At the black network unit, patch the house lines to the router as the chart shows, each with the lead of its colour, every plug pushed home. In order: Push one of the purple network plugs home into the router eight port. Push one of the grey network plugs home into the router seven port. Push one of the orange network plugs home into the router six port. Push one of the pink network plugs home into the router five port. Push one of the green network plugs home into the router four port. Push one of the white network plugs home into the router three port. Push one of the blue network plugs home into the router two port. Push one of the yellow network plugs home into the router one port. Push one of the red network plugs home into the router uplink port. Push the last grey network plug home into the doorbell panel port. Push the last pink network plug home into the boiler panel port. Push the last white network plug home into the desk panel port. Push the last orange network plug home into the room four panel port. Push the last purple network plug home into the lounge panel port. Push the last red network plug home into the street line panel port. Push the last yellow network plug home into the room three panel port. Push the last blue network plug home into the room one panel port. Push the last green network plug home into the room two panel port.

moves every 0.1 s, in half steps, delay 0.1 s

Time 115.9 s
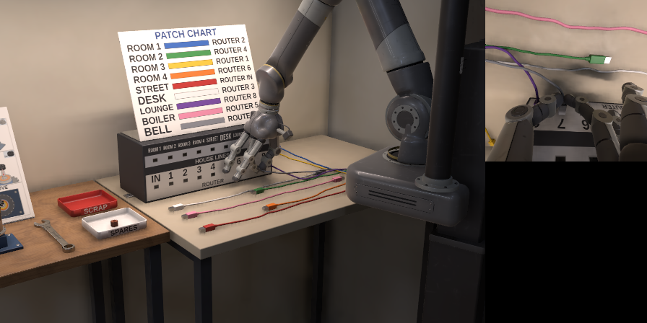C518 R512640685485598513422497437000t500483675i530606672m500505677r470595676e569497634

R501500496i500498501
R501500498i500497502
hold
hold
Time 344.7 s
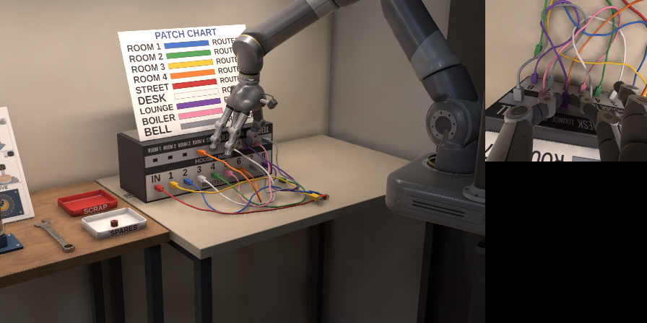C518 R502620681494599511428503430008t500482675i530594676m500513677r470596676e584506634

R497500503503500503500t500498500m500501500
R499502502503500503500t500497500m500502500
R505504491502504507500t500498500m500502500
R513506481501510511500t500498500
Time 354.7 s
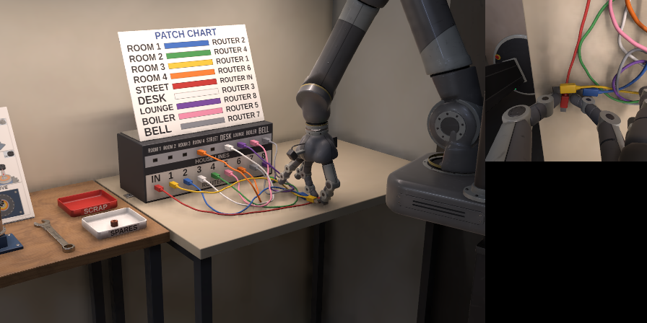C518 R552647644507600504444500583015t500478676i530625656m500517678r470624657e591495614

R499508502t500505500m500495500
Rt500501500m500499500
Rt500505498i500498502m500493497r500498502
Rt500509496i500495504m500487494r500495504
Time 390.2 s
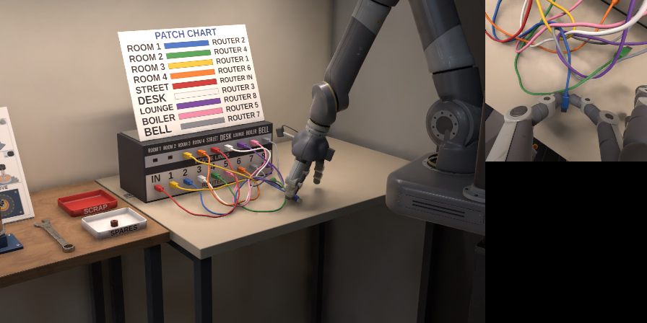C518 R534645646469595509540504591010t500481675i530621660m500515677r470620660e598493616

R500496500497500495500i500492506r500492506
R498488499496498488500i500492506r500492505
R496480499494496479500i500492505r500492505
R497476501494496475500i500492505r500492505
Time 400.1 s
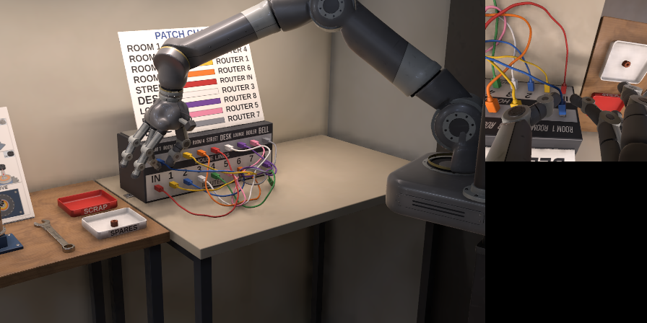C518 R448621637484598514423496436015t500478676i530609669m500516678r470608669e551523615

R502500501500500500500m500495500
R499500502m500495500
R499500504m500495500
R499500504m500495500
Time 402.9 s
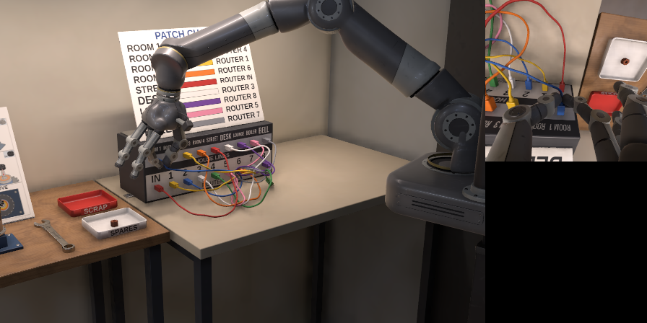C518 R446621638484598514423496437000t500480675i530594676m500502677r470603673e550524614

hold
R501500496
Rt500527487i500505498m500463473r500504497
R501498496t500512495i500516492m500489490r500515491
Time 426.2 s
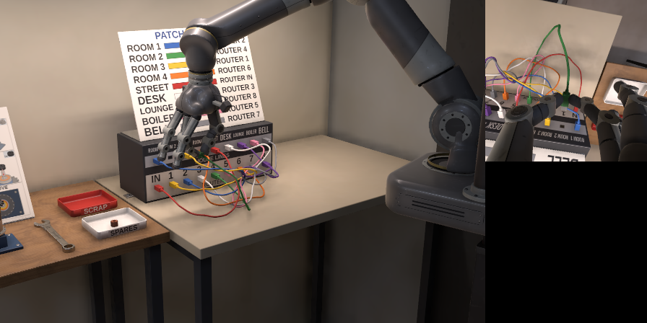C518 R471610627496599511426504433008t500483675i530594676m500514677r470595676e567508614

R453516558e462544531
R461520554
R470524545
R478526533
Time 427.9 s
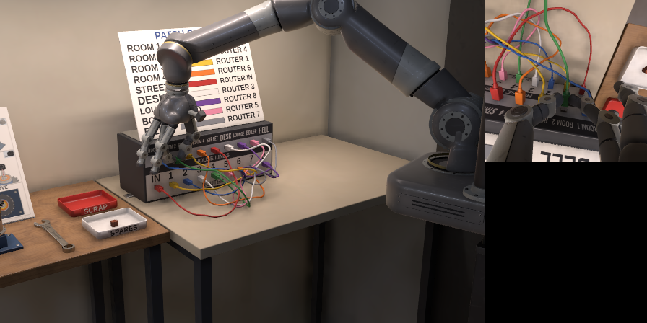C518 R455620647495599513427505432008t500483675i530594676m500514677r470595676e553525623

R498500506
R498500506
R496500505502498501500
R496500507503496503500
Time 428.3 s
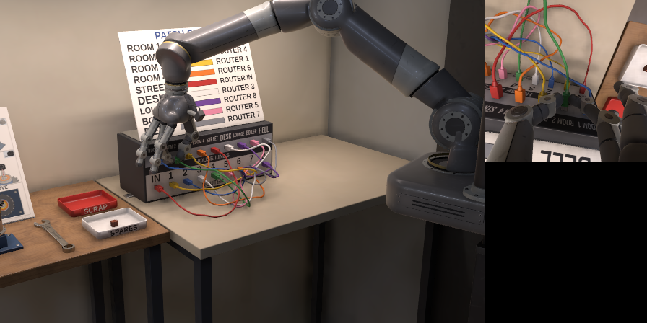C518 R455620648495599512427505432008t500483675i530594676m500514677r470595676e552526624

R495500509505494504500
R494500511
hold
hold
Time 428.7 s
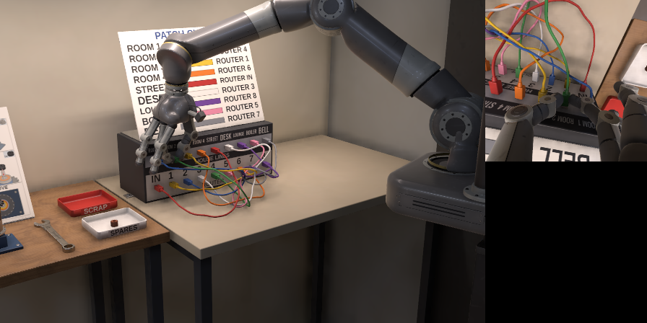C518 R454620649493599515429506430008t500483675i530594676m500514677r470595676e553525624

R494502511t500524488m500463479
R492504516501498503500t500525488m500463478
R492502516m500462478
R493502515
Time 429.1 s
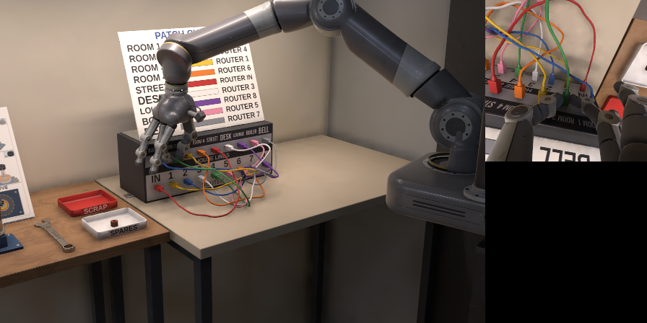C518 R454620649493599515429505430008t500483675i530594676m500514677r470595676e552526624

hold
hold
R499502502500500500500
hold
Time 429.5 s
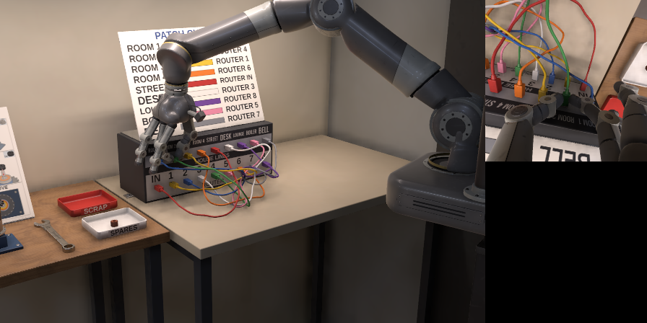C518 R454620649493599515429505430008t500483675i530594676m500514677r470595676e552526624

hold
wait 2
R500500500
hold
hold
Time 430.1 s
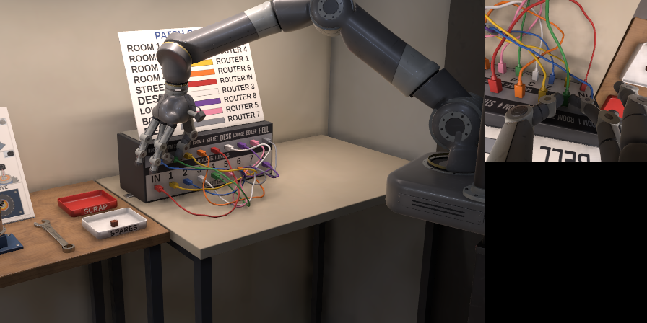C518 R454620649493599515429505430008t500483675i530594676m500514677r470595676e553525624

hold
R497502508502500501500t500516493m500476488
R496504511503500503500t500503499m500495499
Rt500499500m500501500
R497504508503500503500t500498500m500502500
R506506496500504506500t500498500
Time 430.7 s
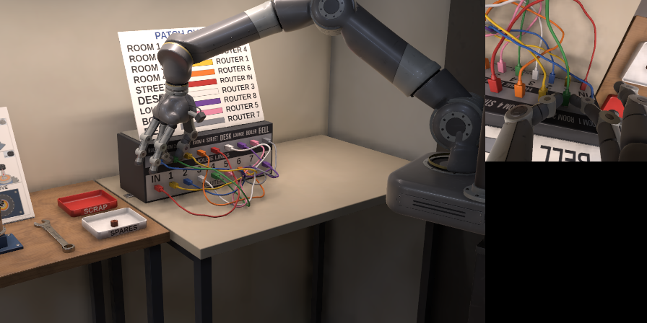C518 R454620650492598516429505430011t500482675i530594676m500516678r470595676e553525624

R515506480497510509500
R519506475494512511500
R515504475494510511500t500502501i500530481m500502501r500530481
R510502484496506507500t500502500m500495499r500529482
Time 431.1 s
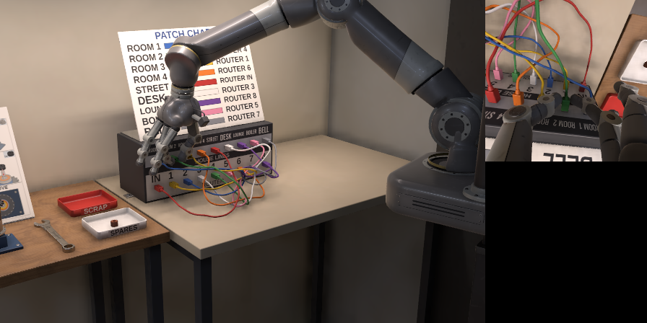C518 R456621647486598515425500434014t500480675i530594676m500517677r470595676e557520623

R504500493t500513495i500519488m500479491r500519488
R502500501t500523489i500497502m500463481r500499500
R499500504t500502501i500504497m500500502r500504496
Rt500501500i500504496m500499500r500504497
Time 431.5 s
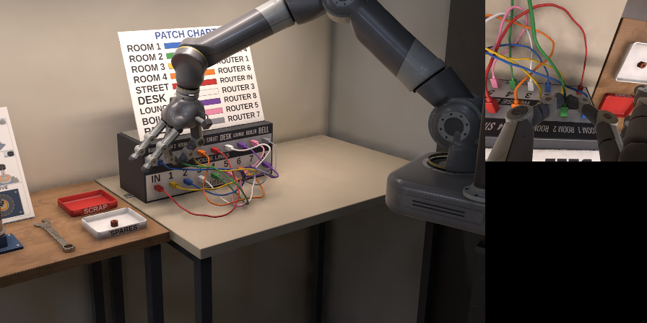C518 R457622645484598514423496436000t500485674i530619662m500509674r470619662e559518623

R497500503t500510497i500499500m500487495r500499500
Rt500520491m500473486r500492506
Rt500525488i500494505m500466480r500492506
Rt500526486i500497502m500465478r500492506
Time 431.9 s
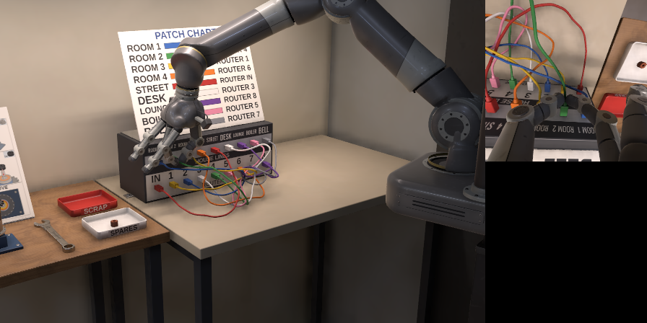C518 R457622645484598514423496436000t500485675i530614666m500509675r470618662e559518623

Ri500498502m500464478r500492505
R499500504t500527485i500497502m500462475r500492505
R496500507t500529483i500496502m500459472r500492505
R494500513t500530483i500497502r500492505
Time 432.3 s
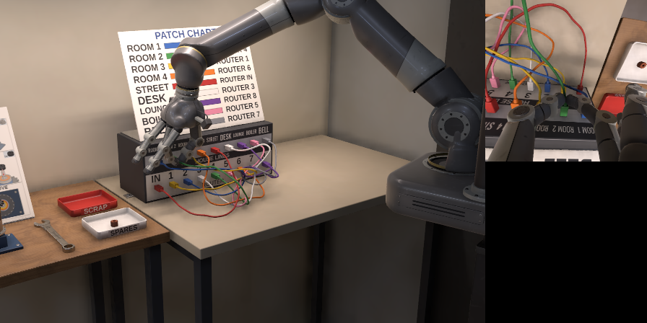C518 R457622645484598514423496436000t500486674i530611668m500509675r470609668e559518623

R490500518m500458471r500492505
R487500521502502501500r500491504
R486498523r500493503
R482498528r500495502
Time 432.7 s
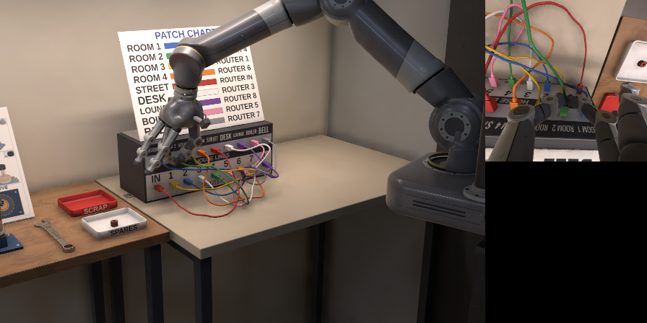C518 R456622645484598513423496437000t500486674i530605672m500509675r470600674e558519624

R480500533
R479500537
R486500529
R494502517
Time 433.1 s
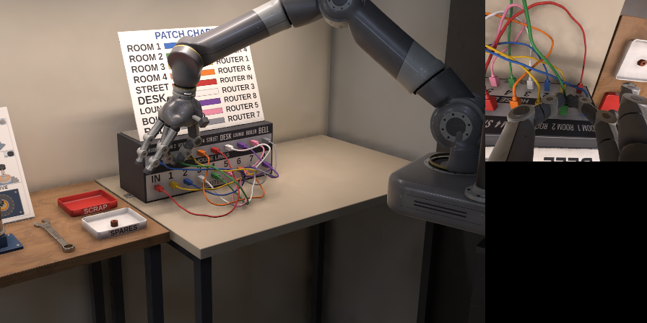C518 R456622646485598512423496437000t500486674i530606672m500509675r470595676e557521624

R499502510
R501502504
R501500504
R501500504
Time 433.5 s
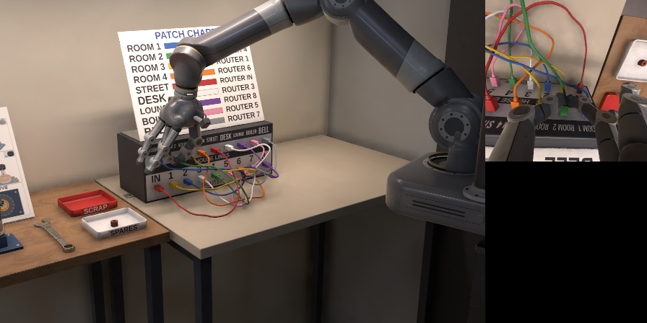C518 R456622646484598514423496437000t500487674i530606672m500509675r470595676e558519623

hold
hold
R498500506t500527485i500504497m500461474r500501500
R499498504t500508495i500505496m500483490r500511494
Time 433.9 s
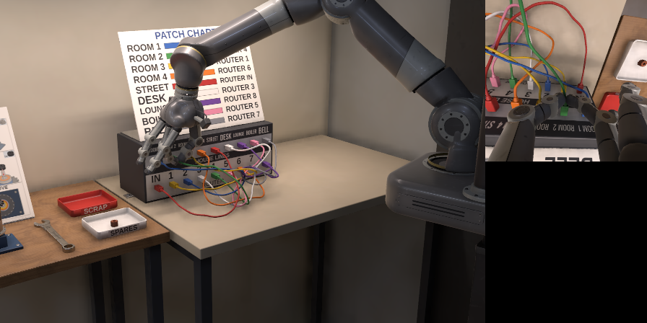C518 R456622645484598514423496437000t500487674i530606672m500509675r470595676e559518623

R504490501t500480501i500514490m500518501r500520489
R511482498t500472502i500513490m500536503r500527482
R520476496t500463502i500513491m500541503r500520486
R525472496t500476501i500506495m500527502r500512491
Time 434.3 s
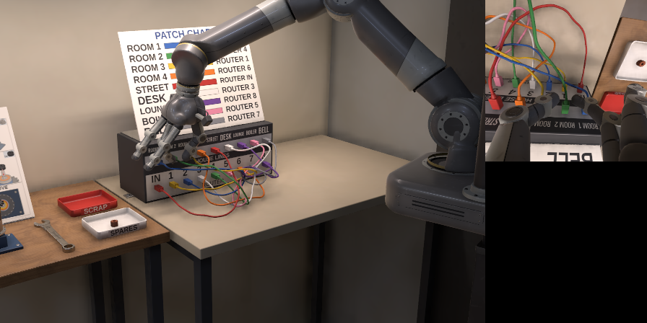C518 R458619645484598514423496437035t500470676i530613666m500529678r470617663e560517623

R530470498501502498500i500505496m500510500r500505496
R535468501i500508493m500501500
R543466504501502498500
R548466508501504498500t500499500
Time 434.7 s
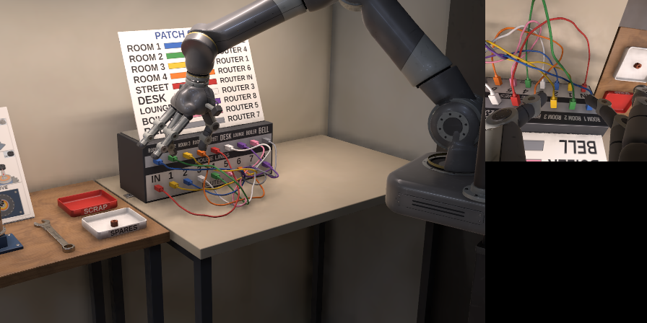C518 R465612645484598515422497437071t500452676i530621660m500546678r470625657e566511621

R550466508t500501500
R551468511501502498500
R553468512501502496500
R551468511501504496500
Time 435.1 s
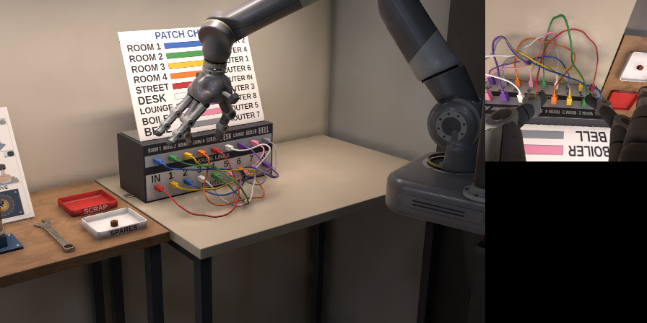C518 R476605647485598516421498439070t500452676i530625657m500546678r470625657e576503618

R549468510
R547470510
R545472509499502497500
R542472508
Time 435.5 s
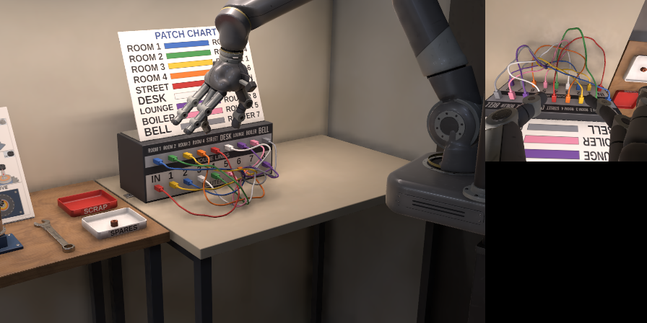C518 R487598649486598517420499440070t500452676i530625657m500546678r470625657e586497615

R533474503501502498500
R528478499
R520482496501502498500
R516486495
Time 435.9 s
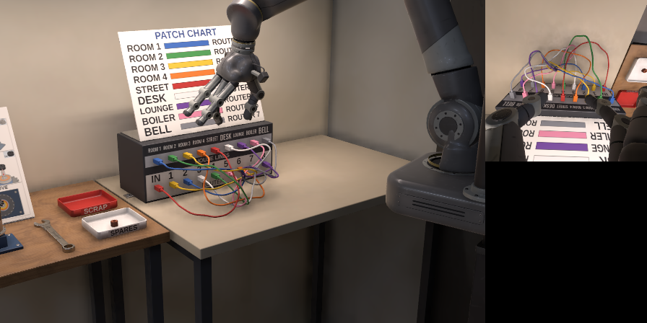C518 R495592649487598517419500441070t500452676i530625657m500546678r470625657e593494611

R513486494
R509488492
R506494496
hold
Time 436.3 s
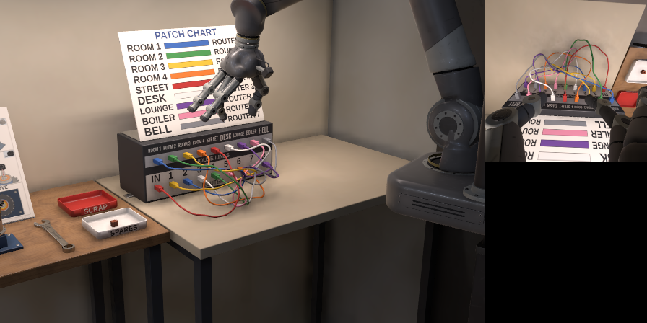C518 R497590648488598517419500442070t500452676i530625657m500546678r470625657e595492609

hold
hold
hold
hold
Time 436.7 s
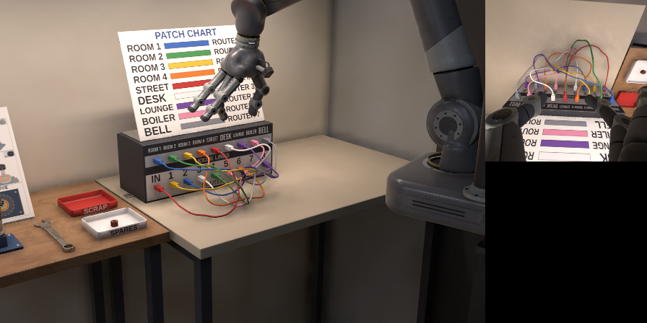C518 R497590648488598517419500442070t500452676i530625657m500546678r470625657e596492609

hold
hold
hold
hold
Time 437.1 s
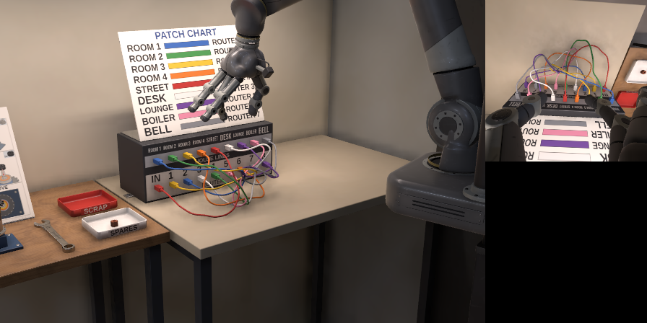C518 R497590648488598517419500442070t500452676i530625657m500546678r470625657e596492609

done
